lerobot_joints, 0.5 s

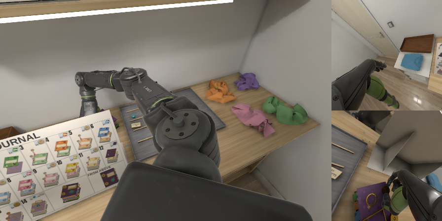R joints 71 51 -82 42 115 -95 -124, 476 -441 68, 2 -6 -100, -38 92 -7, 10, tips 15 31 107, 19 66 109, 6 45 69, -10 42 62, -22 40 56. L joints 126 44 -82 87 89 -98 44, 498 221 524, 0 0 -100, -100 0 0, 96, tips 15 12 123, 21 -106 124, 4 -106 125, -13 -107 122, -28 -104 102. Torso joints 451. Base. Head -75 45. Camera 45 -80 623, 18 -69 -70, -97 -26 0
{"right_j1.pos": 70.8, "right_j2.pos": 50.8, "right_j3.pos": -81.9, "right_j4.pos": 42.0, "right_j5.pos": 114.8, "right_j6.pos": -94.8, "right_j7.pos": -123.7, "right_grip.pos": 10, "right_thumb_x.pos": 15.1, "right_thumb_y.pos": 30.6, "right_thumb_z.pos": 107.2, "right_index_x.pos": 19.0, "right_index_y.pos": 65.6, "right_index_z.pos": 109.0, "right_middle_x.pos": 6.3, "right_middle_y.pos": 45.0, "right_middle_z.pos": 69.4, "right_ring_x.pos": -10.1, "right_ring_y.pos": 42.2, "right_ring_z.pos": 61.5, "right_little_x.pos": -21.7, "right_little_y.pos": 40.4, "right_little_z.pos": 55.9, "left_j1.pos": 126.1, "left_j2.pos": 43.6, "left_j3.pos": -81.7, "left_j4.pos": 87.5, "left_j5.pos": 89.0, "left_j6.pos": -97.7, "left_j7.pos": 43.8, "left_grip.pos": 100, "left_thumb_x.pos": 15.0, "left_thumb_y.pos": 12.0, "left_thumb_z.pos": 123.1, "left_index_x.pos": 21.1, "left_index_y.pos": -105.6, "left_index_z.pos": 124.2, "left_middle_x.pos": 4.0, "left_middle_y.pos": -106.2, "left_middle_z.pos": 125.3, "left_ring_x.pos": -12.5, "left_ring_y.pos": -106.9, "left_ring_z.pos": 121.5, "left_little_x.pos": -28.1, "left_little_y.pos": -104.4, "left_little_z.pos": 102.2, "t1.pos": 450.8, "forward.pos": 0.0, "left.pos": 0.0, "turn_left.pos": 0.0, "pan.pos": -75.0, "tilt.pos": 44.7}

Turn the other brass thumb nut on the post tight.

{"right_j1.pos": 70.7, "right_j2.pos": 50.8, "right_j3.pos": -82.0, "right_j4.pos": 42.1, "right_j5.pos": 114.8, "right_j6.pos": -94.7, "right_j7.pos": -123.7, "right_grip.pos": 17, "right_thumb_x.pos": 12.3, "right_thumb_y.pos": 26.1, "right_thumb_z.pos": 106.3, "right_index_x.pos": 23.1, "right_index_y.pos": 68.7, "right_index_z.pos": 108.2, "right_middle_x.pos": 6.3, "right_middle_y.pos": 45.0, "right_middle_z.pos": 68.7, "right_ring_x.pos": -10.2, "right_ring_y.pos": 42.1, "right_ring_z.pos": 61.2, "right_little_x.pos": -21.1, "right_little_y.pos": 40.4, "right_little_z.pos": 55.5, "left_j1.pos": 126.1, "left_j2.pos": 43.6, "left_j3.pos": -81.7, "left_j4.pos": 87.5, "left_j5.pos": 89.0, "left_j6.pos": -97.7, "left_j7.pos": 43.8, "left_grip.pos": 100, "left_thumb_x.pos": 15.0, "left_thumb_y.pos": 12.0, "left_thumb_z.pos": 123.1, "left_index_x.pos": 21.1, "left_index_y.pos": -105.6, "left_index_z.pos": 124.2, "left_middle_x.pos": 4.0, "left_middle_y.pos": -106.2, "left_middle_z.pos": 125.3, "left_ring_x.pos": -12.5, "left_ring_y.pos": -106.9, "left_ring_z.pos": 121.5, "left_little_x.pos": -28.1, "left_little_y.pos": -104.4, "left_little_z.pos": 102.2, "t1.pos": 450.8, "forward.pos": 0.0, "left.pos": 0.0, "turn_left.pos": 0.0, "pan.pos": -75.0, "tilt.pos": 44.7}
